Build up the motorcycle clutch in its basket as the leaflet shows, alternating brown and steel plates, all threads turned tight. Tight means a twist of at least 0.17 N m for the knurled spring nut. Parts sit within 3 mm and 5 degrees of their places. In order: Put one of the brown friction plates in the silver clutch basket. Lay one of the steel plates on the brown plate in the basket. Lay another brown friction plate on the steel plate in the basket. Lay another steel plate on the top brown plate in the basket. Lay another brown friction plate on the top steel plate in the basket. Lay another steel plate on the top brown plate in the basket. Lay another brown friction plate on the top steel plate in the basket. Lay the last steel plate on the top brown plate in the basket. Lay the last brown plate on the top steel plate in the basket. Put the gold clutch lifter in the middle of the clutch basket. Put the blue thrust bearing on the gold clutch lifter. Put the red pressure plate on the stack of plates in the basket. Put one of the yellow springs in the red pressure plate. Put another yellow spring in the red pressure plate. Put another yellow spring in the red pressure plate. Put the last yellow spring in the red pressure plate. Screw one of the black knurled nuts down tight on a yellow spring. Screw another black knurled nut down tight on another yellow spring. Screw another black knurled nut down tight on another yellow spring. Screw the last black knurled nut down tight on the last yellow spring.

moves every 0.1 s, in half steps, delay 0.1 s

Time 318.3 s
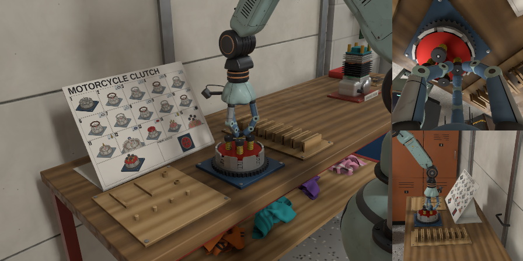C521 R526598494500600500569500572018t500483646i515509646m485508646e563471447

R500498500501618502500i488492493m513492493
R500498500500620500500
R498498501500618500500
R498498501500618500500
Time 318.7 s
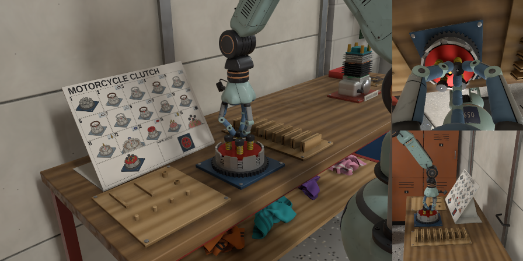C521 R526598494500600500600500502018t500483646i515509646m485508646e563471448

R500498500501610502500
R500498500502570499500
hold
R500498500500504500500
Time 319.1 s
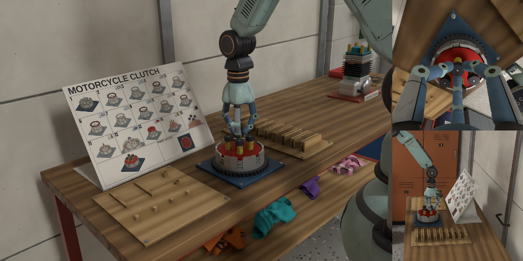C521 R526598494500600500574500433018t500483646i515509646m485508646e563471447

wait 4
R500496500
hold
hold
R500494500500484500500t500507496i490495495m509493495
